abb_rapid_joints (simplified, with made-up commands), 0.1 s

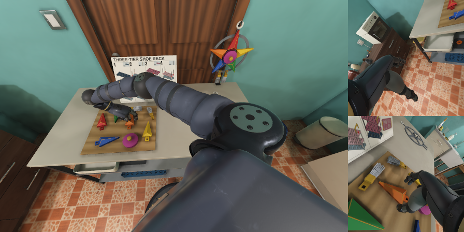R joints 80 8 -110 42 -88 106 -11, 583 -195 57, 0 0 -100, -71 -70 1, 71, tips 15 4 124, 24 90 125, 6 90 125, -10 40 66, -22 39 59. L joints -26 43 43 144 57 -91 15, 334 382 189, 0 0 -100, -100 0 0, 96, tips 15 12 123, 21 -106 124, 4 -106 125, -13 -107 122, -28 -104 102. Torso joints 679. Base. Head -49 52. Camera 99 -57 623, 40 -46 -79, -76 -65 0
T_ROB_R: MoveAbsJ [80.5,8.2,-109.6,41.7,-87.6,105.7,-11.1], v10, fine, tool0;
T_ROB_R: g_MoveTo 70.7;
T_ROB_R: Set_thumb [14.9,4.0,124.0];
T_ROB_R: Set_index [23.9,90.0,125.2];
T_ROB_R: Set_middle [6.4,89.6,125.4];
T_ROB_R: Set_ring [-9.9,40.1,66.1];
T_ROB_R: Set_little [-21.5,38.9,59.4];
T_ROB_L: MoveAbsJ [-25.7,43.3,43.5,143.8,57.2,-91.0,15.0], v10, fine, tool0;
T_ROB_L: g_MoveTo 96.0;
T_ROB_L: Set_thumb [15.0,12.0,123.1];
T_ROB_L: Set_index [21.1,-105.6,124.2];
T_ROB_L: Set_middle [4.0,-106.2,125.3];
T_ROB_L: Set_ring [-12.6,-106.9,121.5];
T_ROB_L: Set_little [-28.2,-104.4,102.2];
Set_torso [679.4];
Set_base [0.0,0.0,0.0];
Set_head [-49.4,52.3];

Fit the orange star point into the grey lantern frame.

T_ROB_R: MoveAbsJ [79.6,7.4,-109.9,39.7,-88.1,105.0,-12.1], v80, fine, tool0;
T_ROB_R: g_MoveTo 62.9;
T_ROB_R: Set_thumb [14.9,11.0,124.0];
T_ROB_R: Set_index [23.9,84.0,125.2];
T_ROB_R: Set_middle [6.4,84.6,125.4];
T_ROB_R: Set_ring [-10.0,40.1,65.9];
T_ROB_R: Set_little [-20.8,39.0,58.9];
T_ROB_L: MoveAbsJ [-25.7,43.4,43.4,143.8,57.2,-91.0,15.0], v10, fine, tool0;
